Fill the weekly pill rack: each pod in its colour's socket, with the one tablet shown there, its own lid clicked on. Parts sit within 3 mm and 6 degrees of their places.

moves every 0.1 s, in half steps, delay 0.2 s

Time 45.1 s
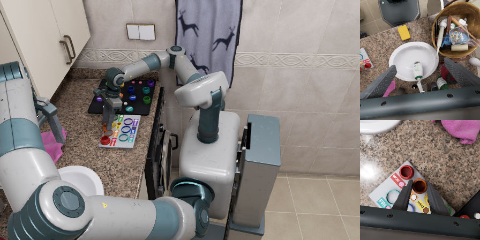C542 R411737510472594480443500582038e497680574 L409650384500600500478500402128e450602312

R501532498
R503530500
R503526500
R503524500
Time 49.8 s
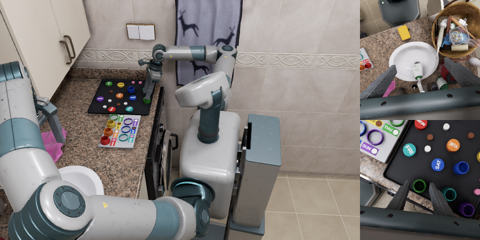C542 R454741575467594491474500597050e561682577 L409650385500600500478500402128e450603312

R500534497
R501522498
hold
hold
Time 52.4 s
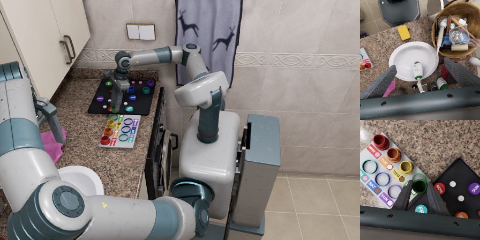C542 R415735541472594481445501583038e515680579 L409650384500600500478500402128e450602312

hold
hold
R503512497
R503526497
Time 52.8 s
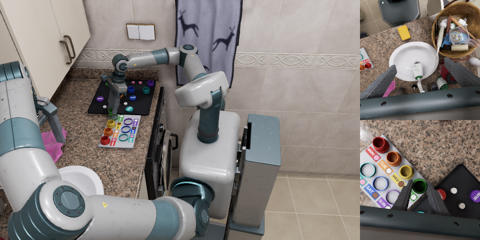C542 R413737539472594480443500582038e512681579 L409650385500600500478500402128e450602312

R503532497
R501530498
R501526498
R501522498
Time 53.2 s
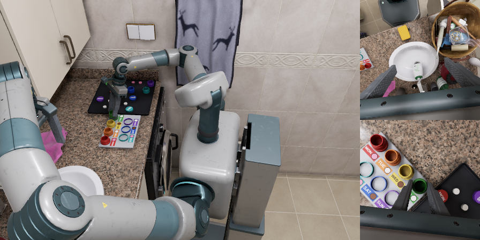C542 R413742538472594480443500582038e513682579 L409650384500600500478500402128e450602312

R501514498
hold
hold
R501502498500500500510
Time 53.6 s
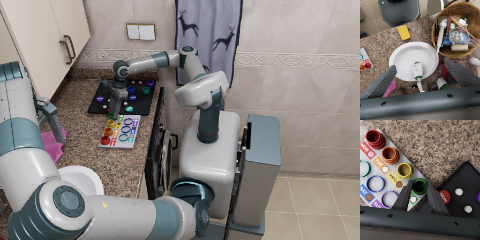C542 R413745538472594480443500582038e513683579 L409650384500600500478500402128e450602312

R501502498500500500509
hold
hold
R503492497
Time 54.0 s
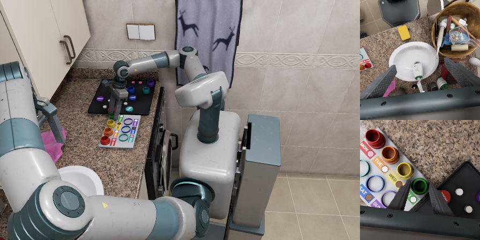C542 R413746539472594480443500582047e513683579 L409650385500600500478500402128e450602312

R504474498
R506456505500502500500
R520442526500508500500
R537442553500516500500
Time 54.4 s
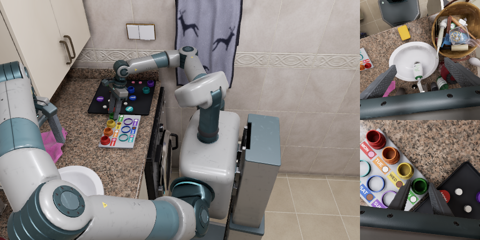C542 R413744539472594480443500582047e513683579 L409650385500600500478500402128e450602312

R553454580500526500500
R564472596500532500503
R568486603500534500500
R569494605500536500500
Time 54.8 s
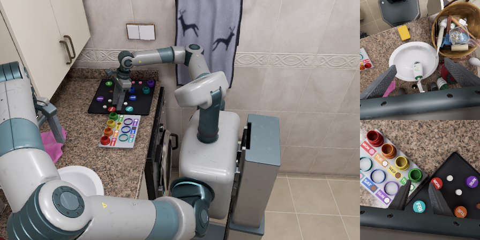C542 R419735548470594483451500587047e520681580 L409650384500600500478500402128e450602312

R570496607501536498500
R570498607501536498500
R570498607501536498500
R570498607500536500500
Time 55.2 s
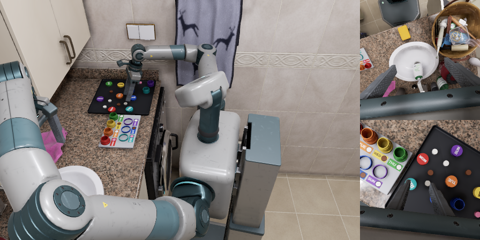C542 R431735566467594490471500596050e535681581 L409650385500600500478500402128e450602312

R570498607500536500500
R569502605500536500500
R563512593501532498500
R552520579501528498500
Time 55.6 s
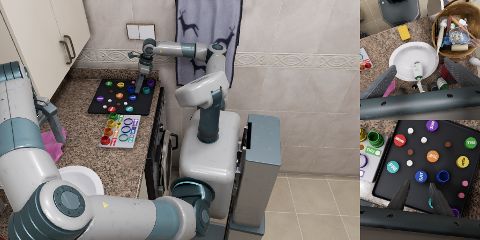C542 R442735585466594496491501600050e548681580 L409650385500600500478500402128e450602312

R535526552503520500500
R522528531503514500500
R510520510
hold
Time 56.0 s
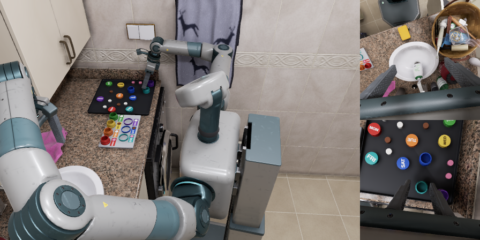C542 R450739598466594502507500600050e556681578 L409650385500600500478500402128e450602312

hold
hold
R501510498
R501524498
R501534498
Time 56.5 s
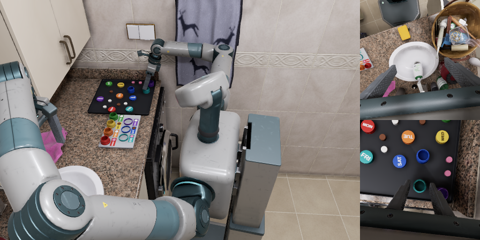C542 R451741599466594503509500600050e557681578 L409650385500600500478500402128e450602312

R501534498
R503522497
R503510497
hold
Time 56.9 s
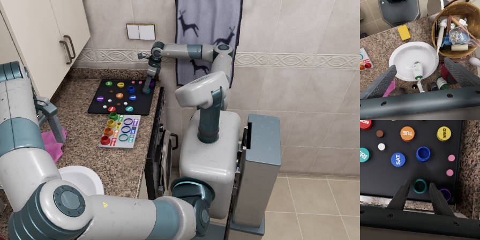C542 R451746599466594503509500600050e557681578 L409650385500600500478500402128e450602312

R501496498500500500481
hold
hold
hold
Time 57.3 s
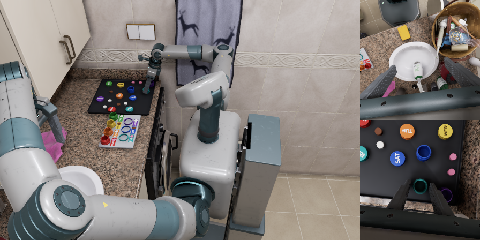C542 R451747599466594503509500600039e557681578 L409650385500600500478500402128e450602312

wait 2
R501476496
R499454492
R495432468
R491426441500498500500
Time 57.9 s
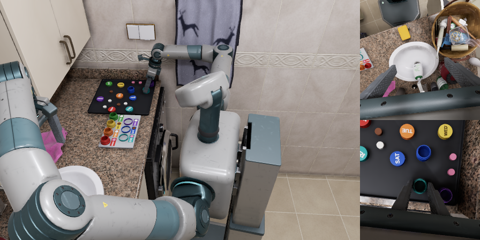C542 R451747599466594503509500600039e557681578 L409650385500600500478500402128e450602312

R484440406500494500500
R479460384
R476480369498492499500
R475492363497492500500
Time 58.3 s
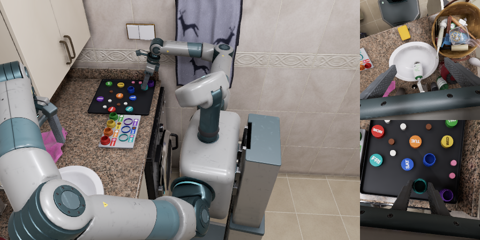C542 R449736591466594503508499600039e557680578 L409650385500600500478500402128e450602312

R474496362497492500500
R474498362499492502500
R475498360500492500500
R474498362500492500500
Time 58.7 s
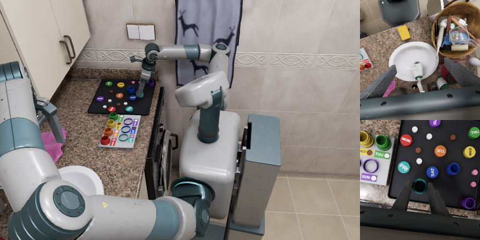C542 R445734569466594502504500600039e552681579 L409650385500600500478500402128e450602312

R476498362498492499500e414502507 Le497500503
R475498363
R475496363498492499500
R475496363500492500500
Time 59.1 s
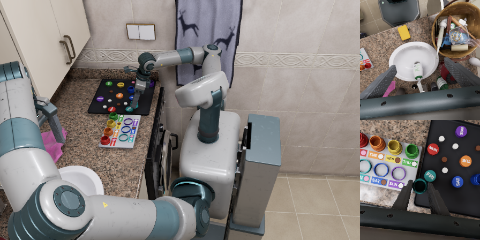C542 R440734546466594500499499600039e540682580 L409650385500600500478500402128e450602312

R473498362499492502500
R474500365499492502500e367502482
R478504376e375500475
R482508395500494500500e389500474
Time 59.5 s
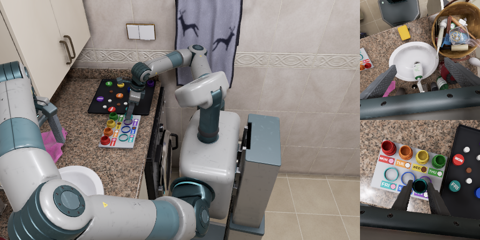C542 R436733523466594499495499600039e521682580 L409650385500600500478500402128e450602312

R488514423
R494518451
R497514475
R500508490
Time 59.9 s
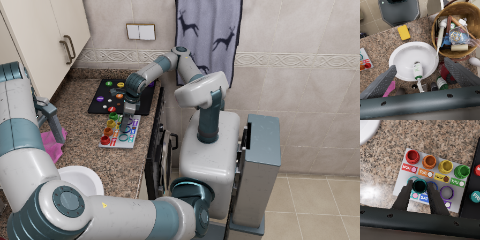C542 R432735504466594498492499600039e501682576 L409650384500600500478500402128e450602312

hold
hold
hold
hold
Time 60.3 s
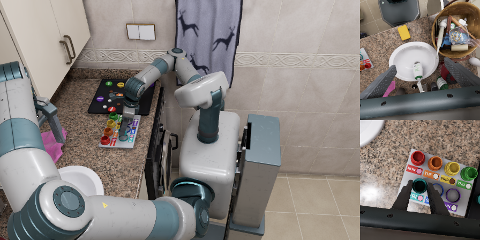C542 R431737501466594497492500600039e498683575 L409650384500600500478500402128e450602312

hold
R502498501
hold
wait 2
R503514497
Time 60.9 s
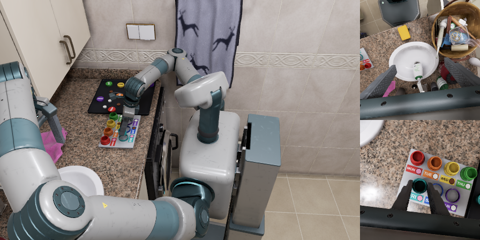C542 R431737502466594497492500600039e498683575 L409650384500600500478500402128e450602312

R503528497
R503534497
R504530498
R503526500
R501524498
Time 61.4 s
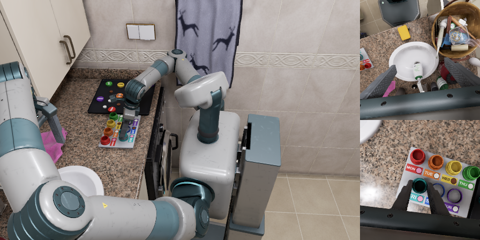C542 R431741501466594498492500600039e499685575 L409650384500600500478500402128e450602312

R501516498
hold
R503502500500498500500
hold
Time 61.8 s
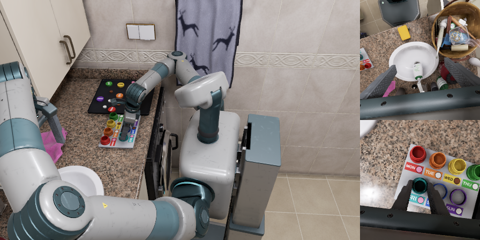C542 R431745501466594497492500600039e499688575 L409650384500600500478500402128e450602312

hold
hold
R501502498500500500510
R501502498500500500508
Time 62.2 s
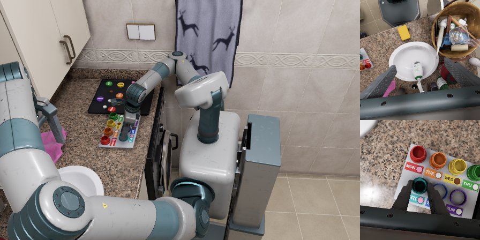C542 R431745501466594497491500600039e500688575 L409650384500600500478500402128e450602312

hold
hold
R503484500
R502464501
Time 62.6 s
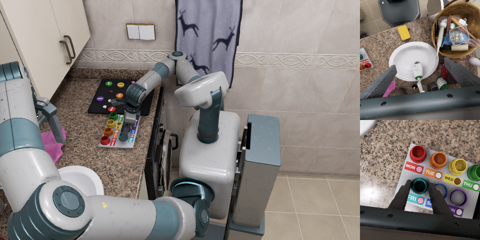C542 R431746501466594497491500600047e500688575 L409650384500600500478500402128e450602312

R501448521
R499440551500498500500
R499450587500494500500
R500466614500492500500e601478526
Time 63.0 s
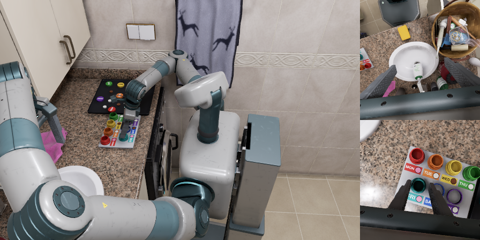C542 R431740503466594497491500600047e500686575 L409650384500600500478500402128e450602312

R499482628500490500503
R499492634500490500500
R496496634500490500500
R498496635502490501500
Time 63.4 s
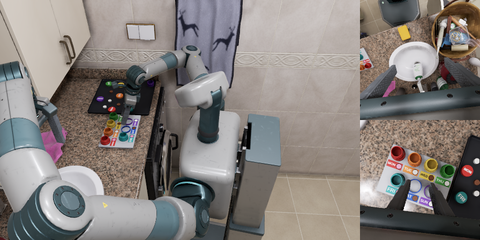C542 R431735522466594495486500599050e516682579 L409650384500600500478500402128e450602312

R496498634502490501500
R499498634502490501500
R497498632502490501500
R499496634503490500500
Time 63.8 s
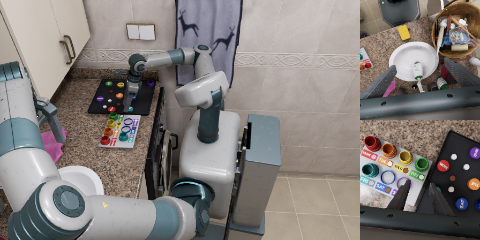C542 R430735545467594492480501598050e530682581 L409650385500600500478500402128e450602312

R498496632503490500500
R496496634503490500500
R496498634502490501500
R498500632502492501500
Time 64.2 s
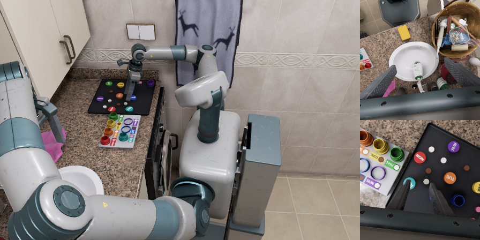C542 R429735568467594490474501596050e536682581 L409650385500600500478500402128e450602312

R499506624502492501500
R499516608503492500500e473500501
R498524581503494500500
R498528550503496500500
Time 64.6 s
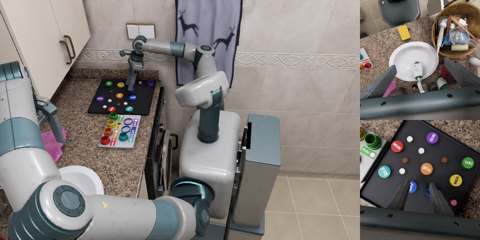C542 R429735591468594488468501595050e534683581 L409650385500600500478500402128e450602312

R498524524
R501514508
hold
hold
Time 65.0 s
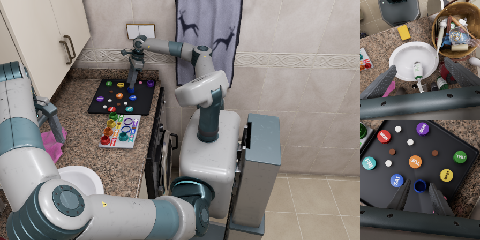C542 R428740600468594488466501594050e531683581 L409650385500600500478500402128e450602312

hold
hold
hold
R501496496
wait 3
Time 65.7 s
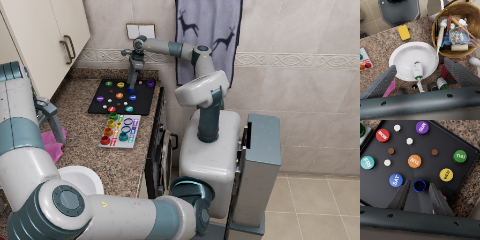C542 R428741600468594488466500594050e531683581 L409650385500600500478500402128e450602312

R503512497
R501526498
R503536500
R503534500
R501522498
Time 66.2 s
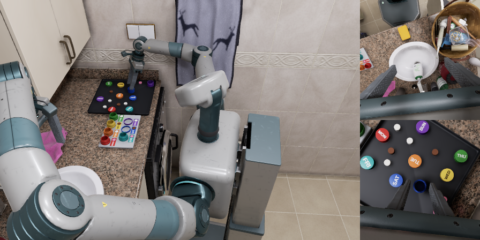C542 R428742600468594488466500594050e531684581 L409650385500600500478500402128e450602312

hold
hold
R501496496502500501481
hold
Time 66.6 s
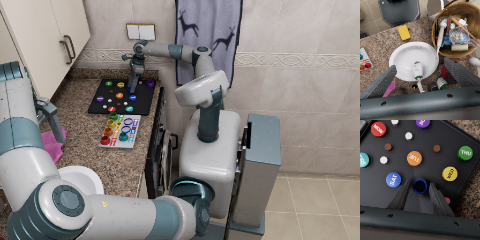C542 R429747600468594488466500594050e531685581 L409650385500600500478500402128e450602312

hold
hold
hold
hold
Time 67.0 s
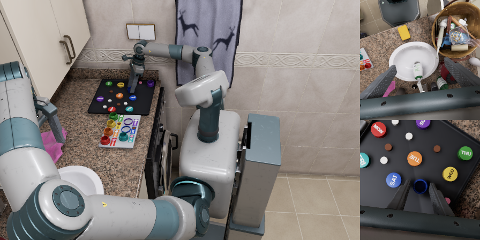C542 R428747600468594489466500594050e531685581 L409650385500600500478500402128e450602312

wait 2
R501476498
R501454493
R503430471500498500500
R506426443498494499500
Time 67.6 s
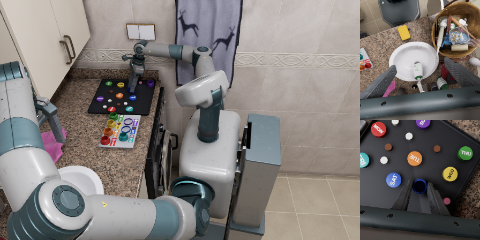C542 R428747600468594489466500594039e531685581 L409650385500600500478500402128e450602312

R507438410498492499500
R507458384500490500500
R507480369500488500500
R508490364497488500500
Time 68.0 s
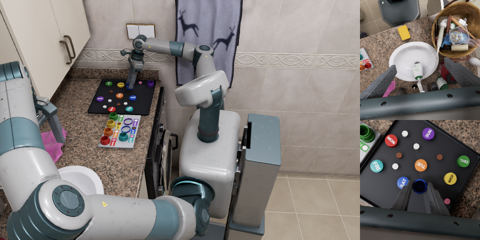C542 R429736592468594488464500593039e533683581 L409650385500600500478500402128e450602312

R508496364497488500500
R508498364497488500500
R509500363498486499500
R509500363498486499500e476496501 Le497502503
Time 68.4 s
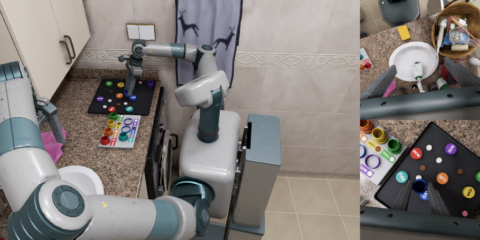C542 R430733571469594486458499591039e535682581 L409650384500600500478500402128e450602312

R509498363498486499500
R508498361497488500500
R508498361497488500500
R507500366498488499500
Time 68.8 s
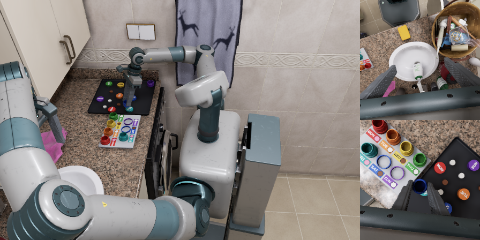C542 R431734548470594484452499587039e532682581 L409650385500600500478500402128e450602312

R506504379498488499500
R508510395500490500500
R507516425500492500500
R505518450
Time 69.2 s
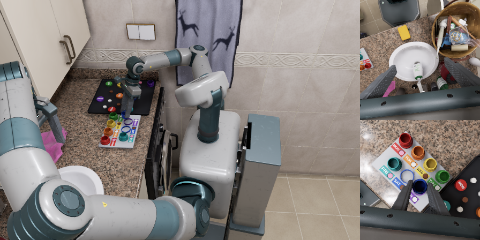C542 R432734525471594482446500584039e523683580 L409650385500600500478500402128e450602312

R503514474e487500500
hold
R503500497499500502500
hold
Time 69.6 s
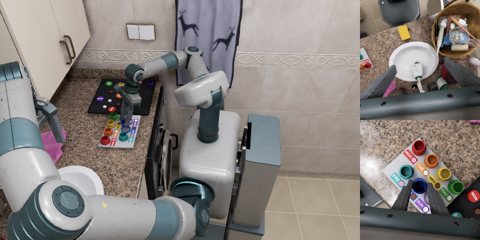C542 R432737515472594481443500582039e518684580 L409650384500600500478500402128e450602312

R501498498
hold
hold
hold
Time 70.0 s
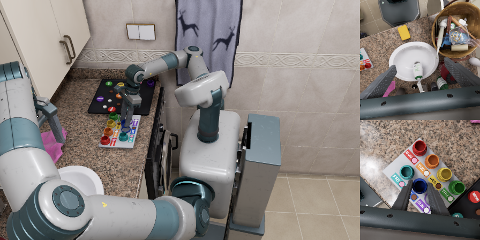C542 R433737515472594480443500582039e519683580 L409650384500600500478500402128e450602312

R501498498
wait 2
R501514498
R500528500
R502534501
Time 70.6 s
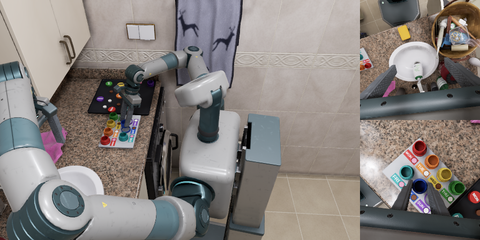C542 R432737515472594480443500582039e518683580 L409650384500600500478500402128e450602312

R502530501
R503526500
R503522497
R501516498
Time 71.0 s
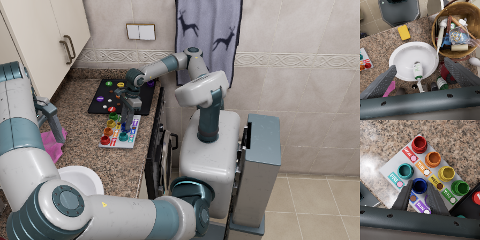C542 R432743516472594480443500582039e519685580 L409650385500600500478500402128e450602312

hold
hold
R501502498501500498510
R501502498501500498508
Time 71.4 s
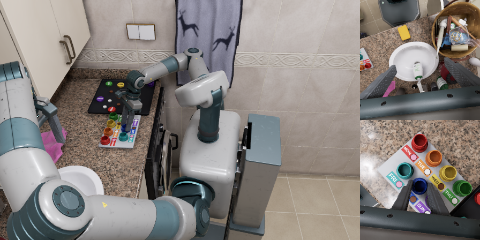C542 R432745515471594480443500582039e519686580 L409650384500600500478500402128e450602312

hold
R503498497500500500500
R503494497
R503474500
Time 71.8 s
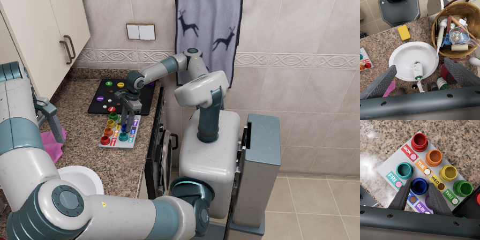C542 R432746516472594481443500582047e519686580 L409650385500600500478500402128e450602312

R504454508500502500500
R510440539500514500500
R519442572500528500500
R528456605500542500500
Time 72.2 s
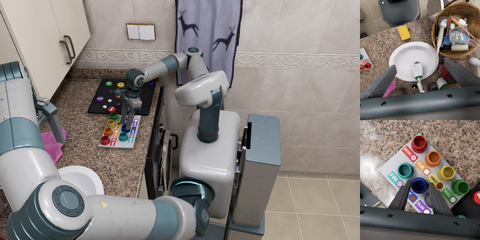C542 R432741516472594481443500582047e519685580 L409650384500600500478500402128e450602312

R534474623500552500503
R535490634500556500500
R533496636500558500500
R533498636500558500500
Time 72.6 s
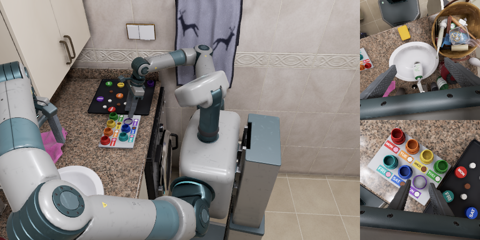C542 R437735534468594488465500594050e531682581 L409650384500600500478500402128e450602312

R533498636503558500500
R535498637503558500500
R535498637503560500500
R535496637502560501500
